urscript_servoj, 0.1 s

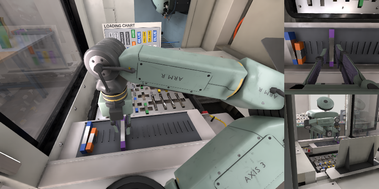R joints 75 113 -52 137 -47 96 72, 470 27 199, 0 0 -100, 0 -100 0, 24. Torso joints 617. Base. Head -8 41. Camera 239 -11 542, 75 -10 -66, -14 -99 0
servoj([1.3053, 1.9751, -0.9091, 2.3884, -0.8169, 1.6727, 1.2636])
rq_move(205)
set_torso([0.617])
set_base([0.000, 0.000, 0.0000])
set_head([-0.1365, 0.7180])

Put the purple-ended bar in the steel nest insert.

servoj([1.3072, 1.9660, -0.9296, 2.4095, -0.8365, 1.6542, 1.2670])
set_base([0.000, 0.000, -0.0004])
